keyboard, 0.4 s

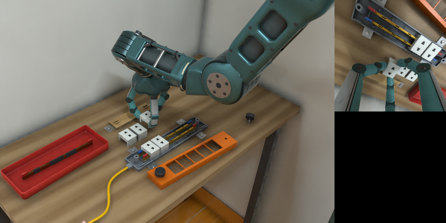R -10 687 871, 0 100 0, -72 0 -69, 34, tips 0 -18 150, 24 14 152, -26 15 152. Base. Camera 733, 3 61 79, 100 -5 0

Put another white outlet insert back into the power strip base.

> d31 r15 s30 k1 j1 x15 index -1 0 0
